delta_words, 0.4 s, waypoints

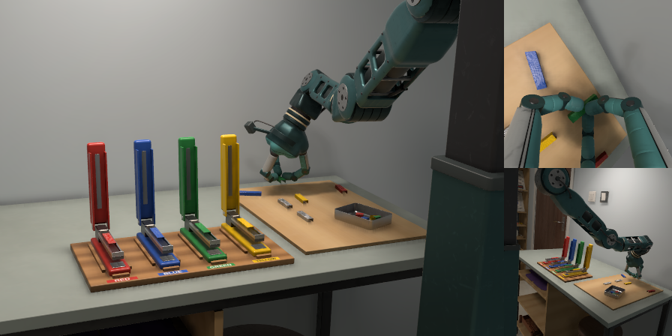R 75 435 1595, -15 90 41, 66 -22 72, 7, tips 0 -16 136, 4 2 135, -14 8 136. Base. Camera 473, 1 25 97, 100 -3 0

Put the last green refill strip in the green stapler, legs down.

R left 1 up 57 near 137 tipaway 14 ccw 1 tipleft 3 close 3t500501499i500500500m501499499 B500500500
